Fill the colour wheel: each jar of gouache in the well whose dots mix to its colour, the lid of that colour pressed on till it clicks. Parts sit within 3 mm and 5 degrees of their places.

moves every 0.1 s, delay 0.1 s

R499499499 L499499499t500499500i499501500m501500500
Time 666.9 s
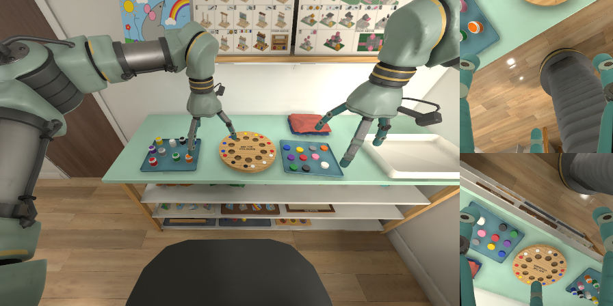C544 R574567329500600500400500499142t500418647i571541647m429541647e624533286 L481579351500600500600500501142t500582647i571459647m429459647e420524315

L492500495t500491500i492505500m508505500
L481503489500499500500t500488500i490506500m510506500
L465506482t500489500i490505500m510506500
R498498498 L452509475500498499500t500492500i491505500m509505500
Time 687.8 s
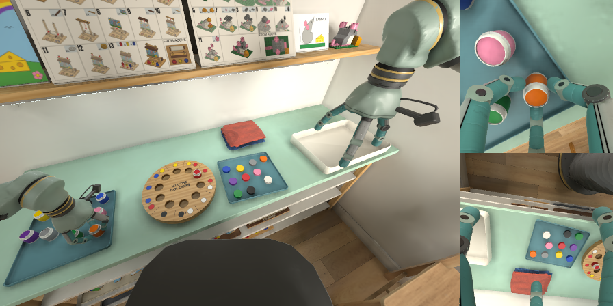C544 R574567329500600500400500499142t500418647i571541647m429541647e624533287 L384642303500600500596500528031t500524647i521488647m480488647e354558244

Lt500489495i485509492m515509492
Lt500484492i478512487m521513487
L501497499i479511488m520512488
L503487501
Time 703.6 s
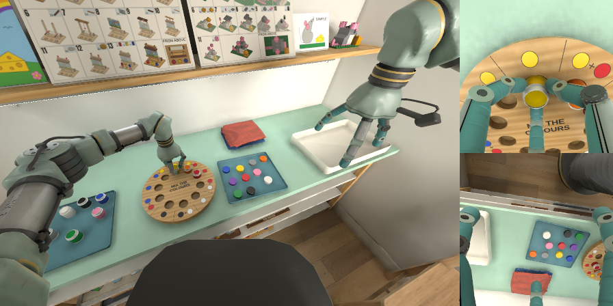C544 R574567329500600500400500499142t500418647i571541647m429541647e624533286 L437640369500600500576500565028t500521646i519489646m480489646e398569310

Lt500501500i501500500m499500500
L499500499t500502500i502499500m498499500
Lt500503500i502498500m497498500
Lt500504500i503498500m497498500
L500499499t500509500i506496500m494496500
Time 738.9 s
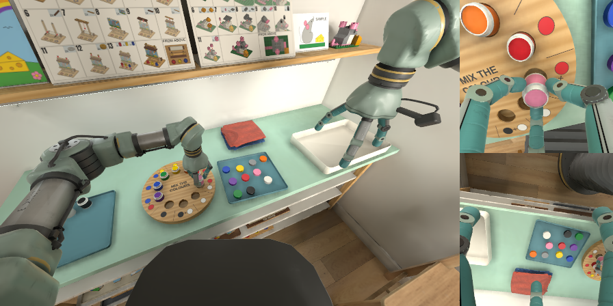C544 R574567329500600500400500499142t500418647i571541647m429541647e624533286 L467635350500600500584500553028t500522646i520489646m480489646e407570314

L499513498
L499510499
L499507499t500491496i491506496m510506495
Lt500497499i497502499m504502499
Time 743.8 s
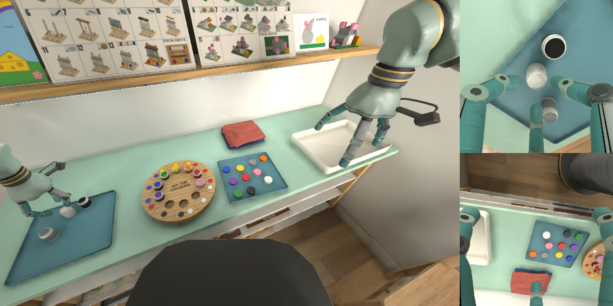C544 R574567329500600500400500499142t500418647i571541647m429541647e624533287 L346632320500600500599500515041t500529647i525485647m475486647e355558252

hold
hold
L501510499
L501520499
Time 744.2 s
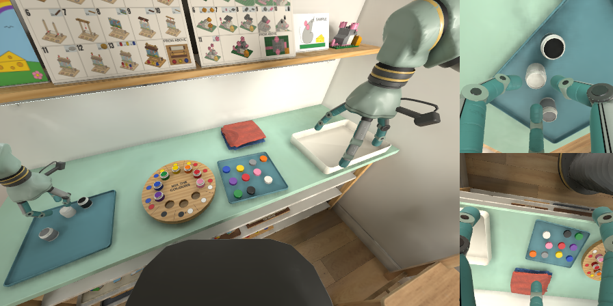C544 R574567329500600500400500499142t500418647i571541647m429541647e624533287 L346632320500600500599500515041t500529647i525485647m475486647e355558252

L501526499
L501522500
L501515500
L501508499
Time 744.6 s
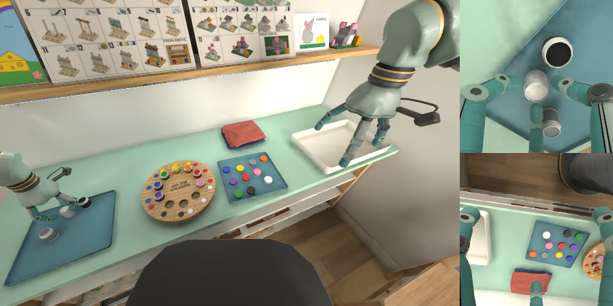C544 R574567329500600500400500499142t500418647i571541647m429541647e624533287 L346640321500600499599500515041t500529647i525485647m475486647e356560253

hold
hold
hold
L501499499t500495500i495503500m507504500
Lm509505500
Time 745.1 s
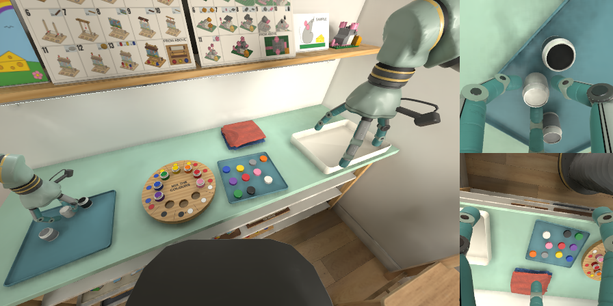C544 R574567329500600500400500499142t500418647i571541647m429541647e624533287 L346642320500600500599500515041t500529647i525485647m475486647e356561254

Lt500495500m504502500
Lt500495500i495503500m504502500
Lt500499499i498501499m502501499
Lt500494498i491506496m510506496
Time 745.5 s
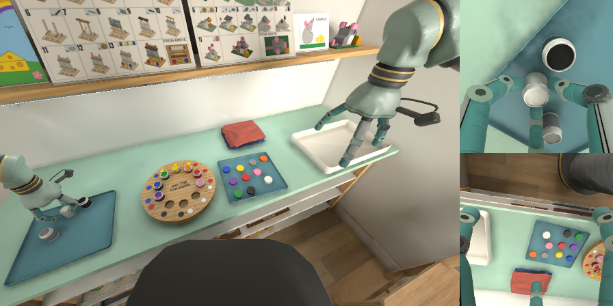C544 R574567329500600500400500499142t500418647i571541647m429541647e624533287 L346642320500600500599500515031t500524647i521488647m480489647e356561254

Lt500489495i485509492m516509492
Li485509492m516509492
L501491499t500489495i485508493
L502479500t500489495
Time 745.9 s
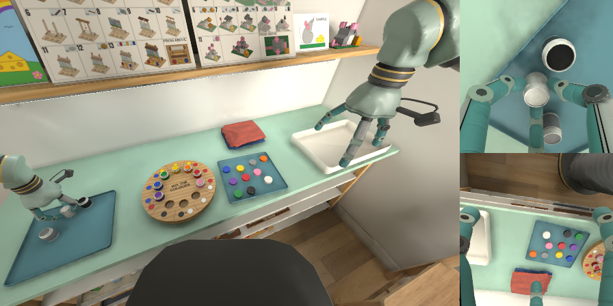C544 R574567329500600500400500499142t500418647i571541647m429541647e624533287 L346642320500600500599500515028t500523646i520489646m482490646e356561254

L512466501t500488495i485508493
L529461503i484508492m515509492
L547465506m516509492
L559476508t500488495i483509492m516510491
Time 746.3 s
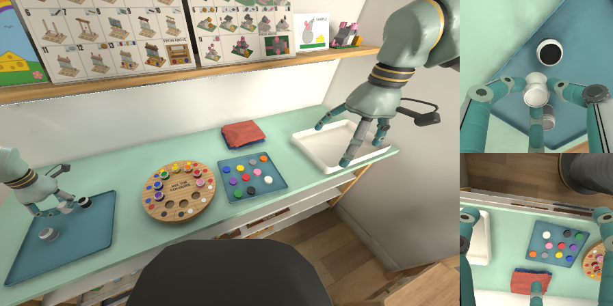C544 R574567329500600500400500499142t500418647i571541647m429541647e625533287 L350633321500600500599500515028t500523646i520489646m482490646e355559252

L565487509m517510491
L568495509t500487495
L568498508t500487494i482509491e507502526
L568499508t500486494i482510491m518510490e509501530
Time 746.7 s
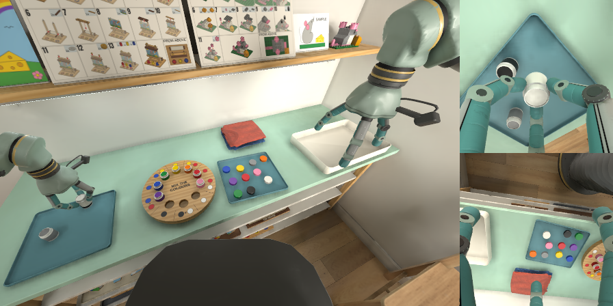C544 R574567329500600500400500499142t500418647i571541647m429541647e624533287 L371627324500600500599500515028t500523646i520489646m482490646e356558256

L567498508
L568498509i481510490m519511490
L567499509t500486494
L568499509t500485494
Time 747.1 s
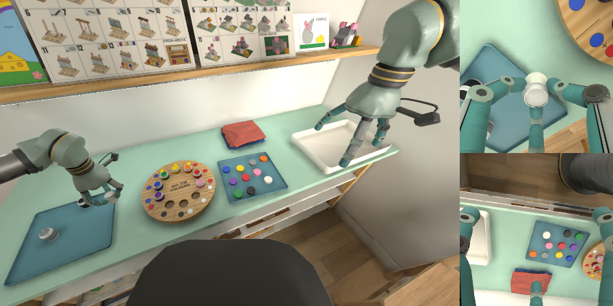C544 R574567329500600500400500499142t500418647i571541647m429541647e624533287 L394627327500600500599500515028t500523646i520489646m482490646e359559267

L567499509i480511490m519512489
L568498508t500485493i480511489m520512488
L567498508
L567499508
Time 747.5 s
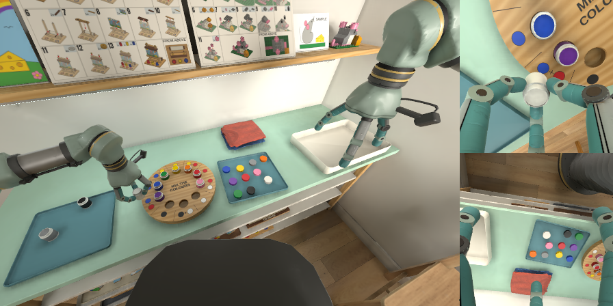C544 R574567329500600500400500499142t500418647i571541647m429541647e624533286 L417628331500600499599500515027t500522646i519489646m482490646e367562282

L567499509
L567499509
L566498509
L563498508
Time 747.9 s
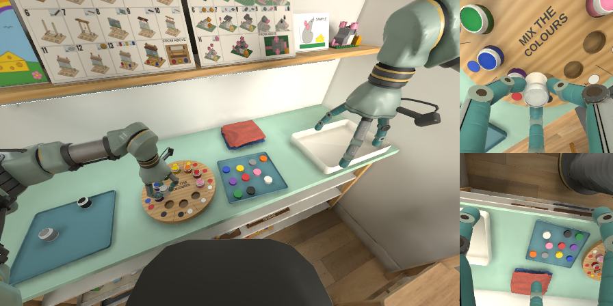C544 R574567329500600500400500499142t500418647i571541647m429541647e624533286 L441628334500600499599500515027t500522646i519489646m482490646e381564298

L555498507
L543499505
L528499503
L514499501
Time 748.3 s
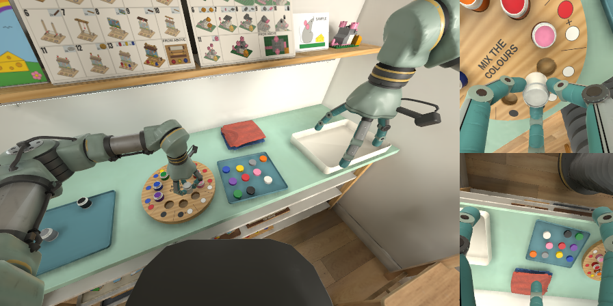C544 R574567329500600500400500499142t500418647i571541647m429541647e624533286 L460627336500600499599500515027t500522646i519489646m482490646e396566309

hold
hold
hold
hold
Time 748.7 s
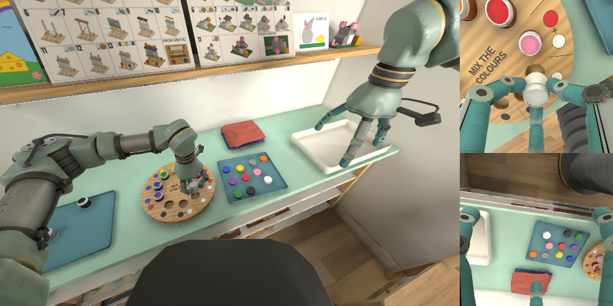C544 R574567329500600500400500499142t500418647i571541647m429541647e624533286 L464627337500600500599500515027t500522646i519489646m482490646e399566311

hold
hold
L498499498
hold
hold
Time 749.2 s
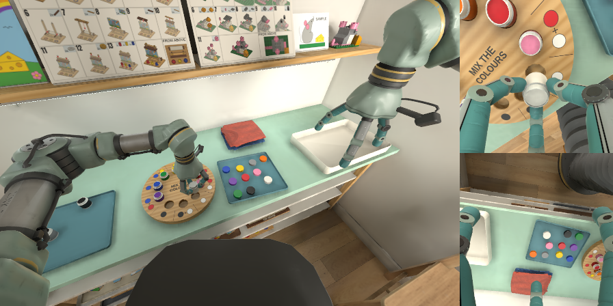C544 R574567329500600500400500499142t500418647i571541647m429541647e624533286 L464628337500600500599500515027t500522646i519489646m482490646e399566311

L499499499
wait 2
L499510498
L499521497
L499527497
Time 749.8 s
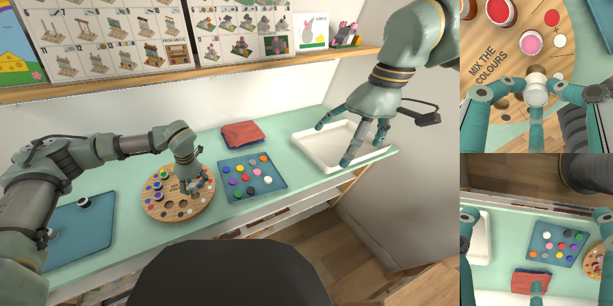C544 R574567329500600500400500499142t500418647i571541647m429541647e624533286 L464629337500600500599500515027t500522646i519489646m482490646e398566311

L499523498
L499517499
L499514499
L500510499
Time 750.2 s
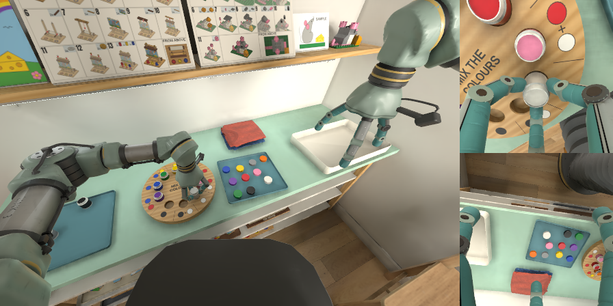C544 R574567329500600500400500499142t500418647i571541647m429541647e624533286 L464638336500600499599500515027t500522646i519489646m482490646e399572310

L500507499t500488495i484508492m515509492
L500504499t500496499i495503498m505503498
Lt500501500i501500500m499500500
L499500499t500502500i502499500m498499500
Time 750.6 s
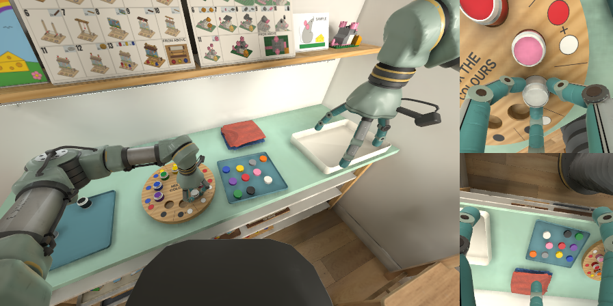C544 R574567329500600500400500499142t500418647i571541647m429541647e624533286 L464640336500600500599500515029t500523646i520488646m481489646e399574310

Lt500503500i503499500m498499500
Lt500504500i503498500m497498500
Lt500508500i506497500m492496500
Lt500506500i507496500m492495500
Li507496500m493496500
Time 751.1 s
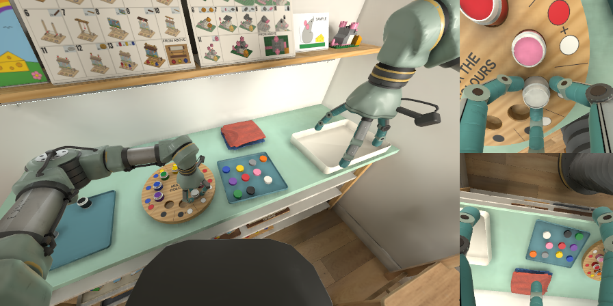C544 R574567329500600500400500499142t500418647i571541647m429541647e624533286 L464640336500600500599500515038t500528646i523486646m478487646e399574310

Lm497498500
L499496499i501500500
L499482499i499501500m501500500
L498468498
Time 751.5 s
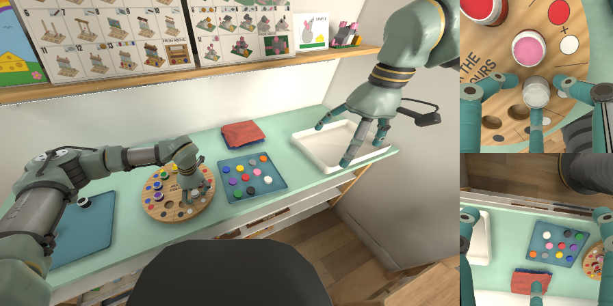C544 R574567329500600500400500499142t500418647i571541647m429541647e624533286 L464640336500600500599500515049t500532646i529483646m472484646e399574310

L488469495
L475482491
L457495486
L445499483t500497500i497501500m502502500e456499467
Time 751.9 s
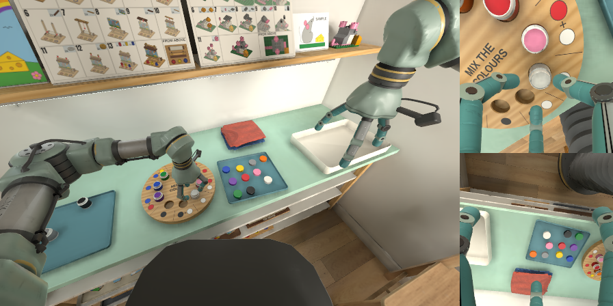C544 R574567329500600500400500499142t500418647i571541647m429541647e624533286 L460632335500600500599500515048t500532646i528484646m472484646e395568309

L438500480m503502499
L436499479t500492498i491505497m510506497
L436499480t500499500i499501500m502501500
L437499480t500493498i492505497m508505497
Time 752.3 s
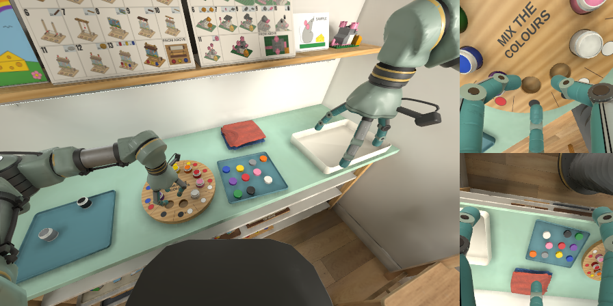C544 R574567329500600500400500499142t500418647i571541647m429541647e624533286 L441632329500600500599500515040t500528646i525485646m476486645e379567296

L437499480t500503501i503499502m496498502
L437499479
L437499479
L437499479
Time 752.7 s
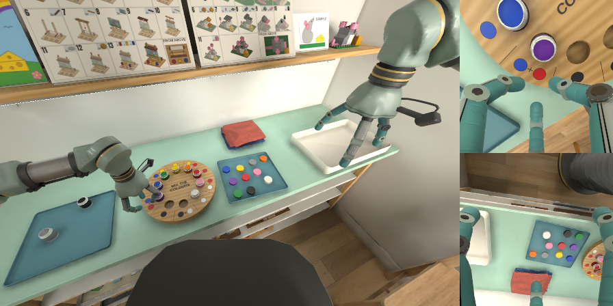C544 R574567329500600500400500499142t500418647i571541647m429541647e624533286 L419632323500600500599500515037t500527646i523487646m477487646e365564278

L437498480i501499500
L437498480
L438499480
L438499480
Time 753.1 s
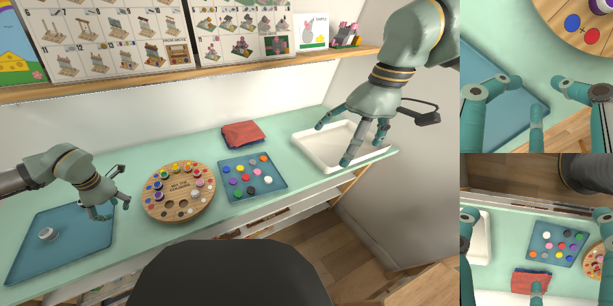C544 R574567329500600500400500499142t500418647i571541647m429541647e624533287 L397632316500600500599500515041t500529646i525486647m475486647e357560259

L438499480
L437498480
L437498480
L438498480
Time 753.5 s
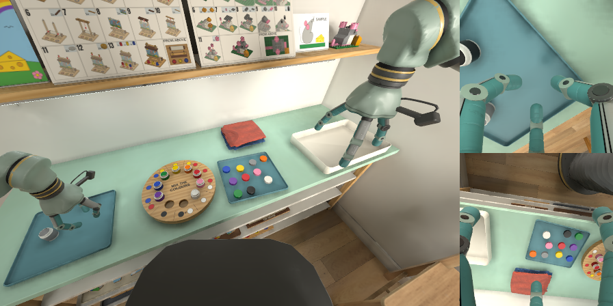C544 R574567329500600500400500499142t500418647i571541647m429541647e624533287 L375632310501600500599500515042t500529646i525485647m475486647e354557244

L440499480
L444499481
L454499485
L466498489
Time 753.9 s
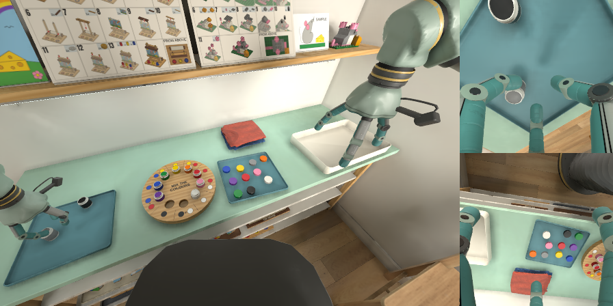C544 R574567329500600500400500499142t500418647i571541647m429541647e624533287 L354632303501600500599500515042t500529646i525485647m475486647e353555235

L482498493
hold
hold
L501498499
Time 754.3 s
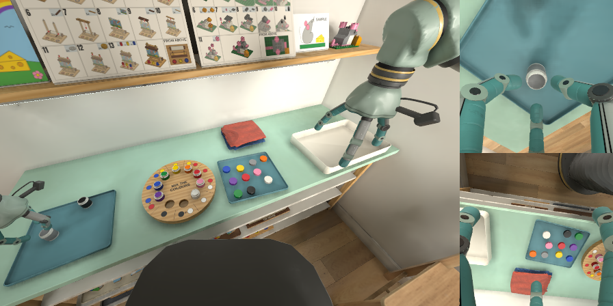C544 R574567329500600500400500499142t500418647i571541647m429541647e624533287 L345632300501600500599500515042t500529646i525485647m475486647e353554233

hold
L501500499
L501509499
L501519499
L501524499
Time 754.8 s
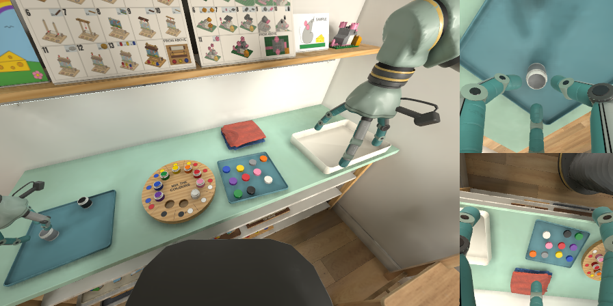C544 R574567329500600500400500499142t500418647i571541647m429541647e624533287 L345632300500600500599500515042t500529646i525485647m475486647e353554233

L501522500
L501515500
L501509499
hold
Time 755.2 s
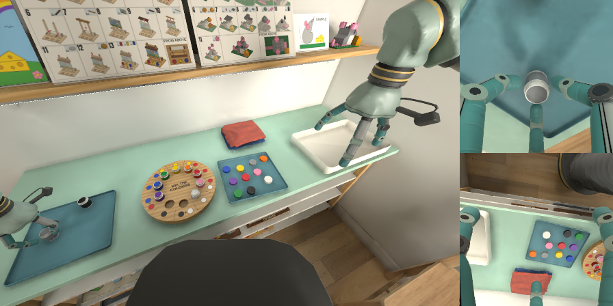C544 R574567329500600500400500499142t500418647i571541647m429541647e624533287 L345641300500600499599500515042t500529646i525485647m475486647e353556235

hold
hold
Lt500497500i497502500m504502500
Lt500490500i491505500
Li494503500m505502500
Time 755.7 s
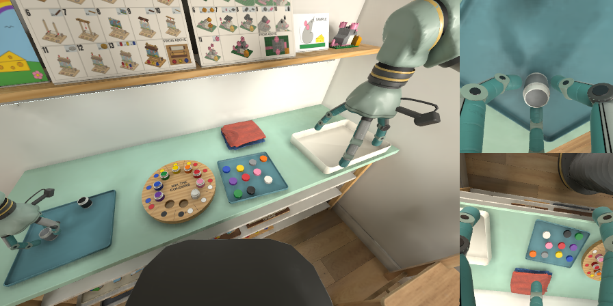C544 R574567329500600500400500499142t500418647i571541647m429541647e624533287 L345642300500600500599500515041t500529646i525486647m475486647e353556236

Lt500496500i496503500m505503500
Li498501499m501501499
Lt500494497i491506496m509505496
Lt500487494i483510491m515509492
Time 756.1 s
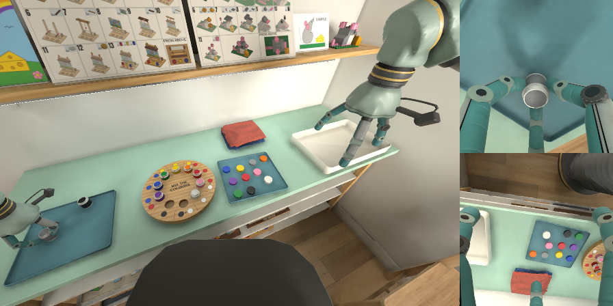C544 R574567329500600500400500499142t500418647i571541647m429541647e624533287 L345642300500600500599500515031t500523647i521488647m479488647e353556236

Li485509492
L501496499m514508494
L504486500i486509493
L510473502t500489496
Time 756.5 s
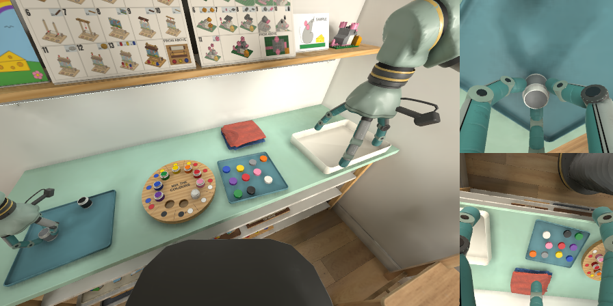C544 R574567329500600500400500499142t500418647i571541647m429541647e624533287 L345642300500600500599500515028t500521646i519489646m480489646e353556236

L527464506
L543464510500501500500
L558472514t500488495i485510493m515508493
L564481516500502500500t500486494i483511492m517509492
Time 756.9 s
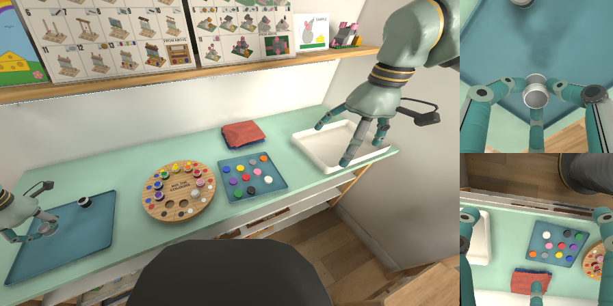C544 R574567329500600500400500499142t500418647i571541647m429541647e625533287 L352632302500600500599500514028t500522646i519489646m480489646e353554234

L567490517t500485493i481512490m519510490
L567495517t500484493i480512489
L568498516500501500500t500489495i486509493m513507494e504508540
L568499516e507507545
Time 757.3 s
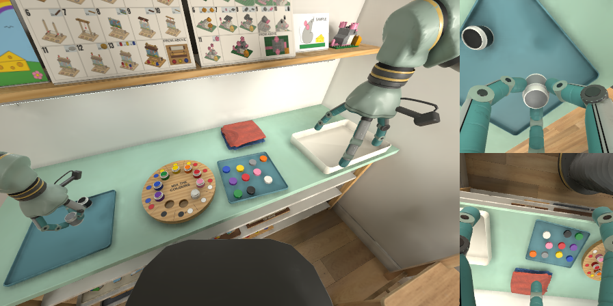C544 R574567329500600500400500499142t500418647i571541647m429541647e624533287 L374628308500600500599500513028t500521646i519489646m480489646e353556242

L568499516
L567499516500501500500
L567499516500502499500
L568498517
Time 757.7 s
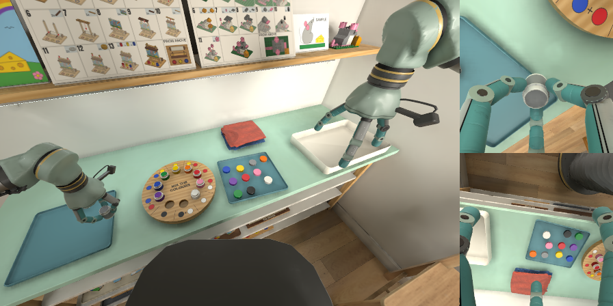C544 R574567329500600500400500499142t500418647i571541647m429541647e624533287 L397628314499600500599501512028t500521646i519489647m480489646e356559258

L568499517
L568498516500501500500
L567499516
L567498516500502500500
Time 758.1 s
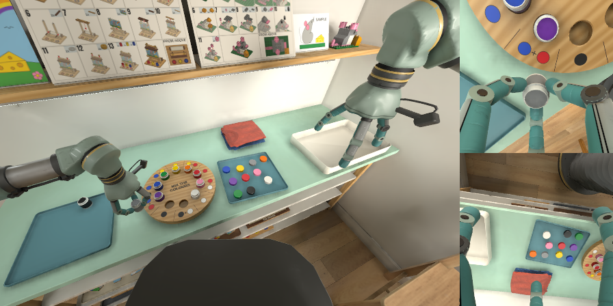C544 R574567329500600500400500499142t500418647i571541647m429541647e624533286 L421628320500600500599500510028t500521646i519489647m480489646e365563277

L565499516
L562498515
L551499512501501499500
L538499509
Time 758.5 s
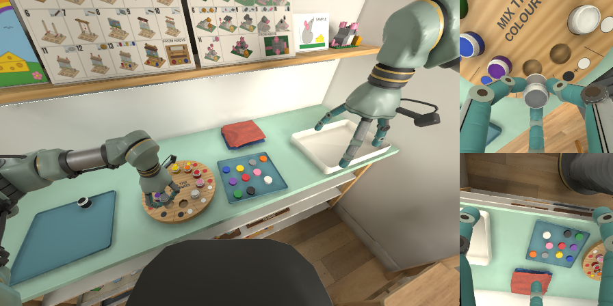C544 R574567329500600500400500499142t500418647i571541647m429541647e624533286 L443628325500600499600501508028t500521646i519489647m480489646e380567296

L520499504
L508499501
hold
L499498499500500500500
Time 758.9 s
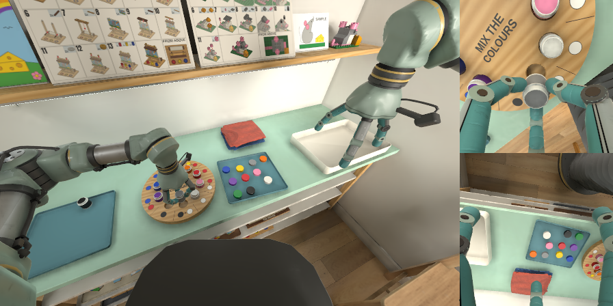C544 R574567329500600500400500499142t500418647i571541647m429541647e624533286 L453628328500600500600500508028t500521646i519489647m480489646e387568303

hold
hold
L500510499
L500520499
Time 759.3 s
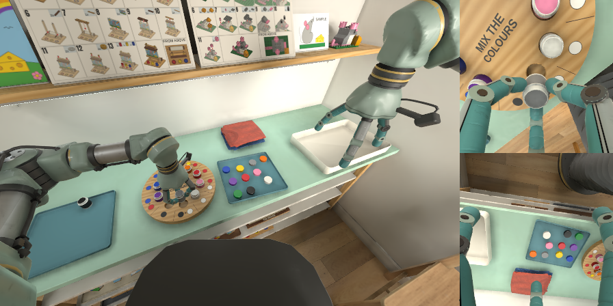C544 R574567329500600500400500499142t500418647i571541647m429541647e624533286 L453628328500600500600500508028t500521646i519489647m480489646e388568303

L500526499
L499523499
L499518499
L500514499
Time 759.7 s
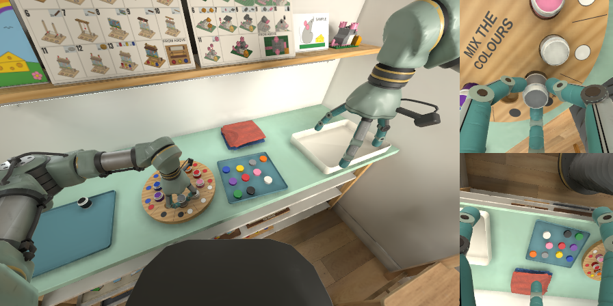C544 R574567329500600500400500499142t500418647i571541647m429541647e624533286 L454636328500600500600500508028t500521646i519489647m480489646e388572303

L500510499
L500507499t500491497i489508495m510506496
L500504499t500497499i496503499m503502499
Lt500501500i501500500m499500500
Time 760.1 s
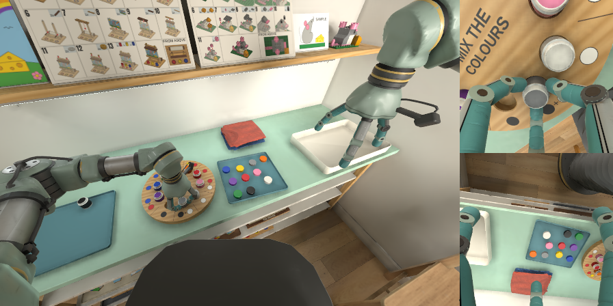C544 R574567329500600500400500499142t500418647i571541647m429541647e624533286 L454640328500600500600500508028t500522646i519489647m480489646e388575302

Lt500502500i502499500m498499500
Lt500503500i503498500m498498500
L499500499t500504500i503498500m497498500
Lt500508500i507496500m494496500
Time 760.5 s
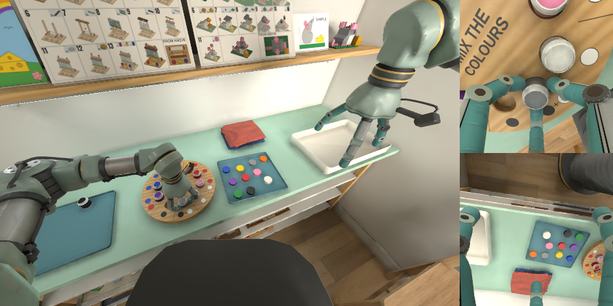C544 R574567329500600500400500499142t500418647i571541647m429541647e624533286 L454641328500600500600500508034t500524647i521488647m477487647e389575302

Li508496500m495497500
Li508496500
Li505497500
L500496499i502499500
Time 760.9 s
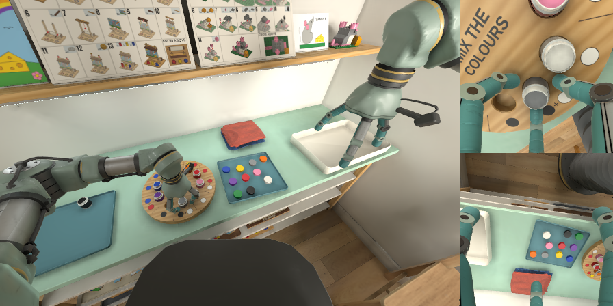C544 R574567329500600500400500499142t500418647i571541647m429541647e624533286 L453641328500600500600500508048t500532647i529484647m473484647e388575302

L500482499i499500500
L498469499i498501500
L488470499
L475483499
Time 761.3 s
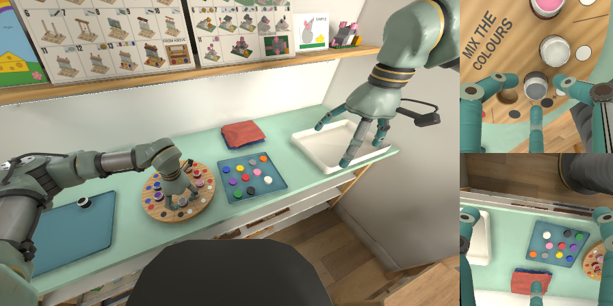C544 R574567329500600500400500499142t500418647i571541647m429541647e624533286 L453634328500600500600500508048t500532647i529484647m472484647e388572302

L457494499
L445498500t500497500i497502500m503502500
L437499500t500496499i495503499m505503499
L436499499t500498500i498501500m502501500
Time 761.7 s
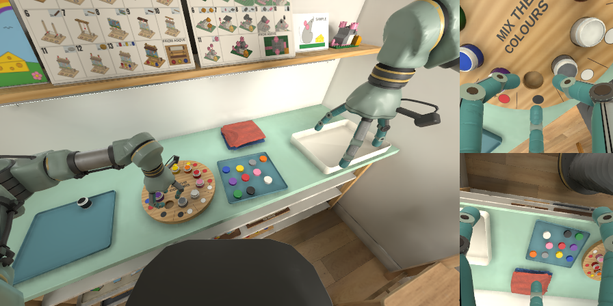C544 R574567329500600500400500499142t500418647i571541647m429541647e624533286 L439632328500600500600500508045t500530646i527485646m473485647e379568296

L436499500t500495499i493504498m507504498
L437499500t500500501i500500501m499500501
L437499500
L437499499i503498501m497498501
